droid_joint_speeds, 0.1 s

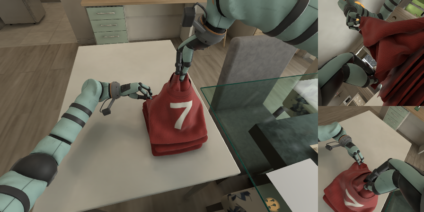R joints 96 65 -55 108 129 -103 96, 489 -119 255, -39 20 -90, 92 16 -36, 0, tips 12 34 104, 19 39 105, 3 40 105. L joints 58 17 -21 61 137 -78 -59, 577 -40 88, -2 -77 -64, 2 64 -77, 0, tips 11 -34 105, 18 -41 105, 3 -40 105. Torso joints 174. Base. Head -8 38. Camera 191 -13 504, 63 -11 -77, -14 -99 3

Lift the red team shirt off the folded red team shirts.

[0.00, 0.00, 0.00, 0.00, 0.00, 0.00, 0.00, 1.00, 0.000, 0.000, 0.000, 0.000, 0.000, 0.000, 0.000, 0.000, 0.000, -0.08, 0.05, 0.02, 0.09, -0.04, 0.06, 0.01, 1.00, 0.000, 0.000, 0.000, 0.000, 0.000, 0.000, 0.000, 0.000, 0.000, 0.000, 0.000, 0.000, 0.00, 0.00, 0.00]
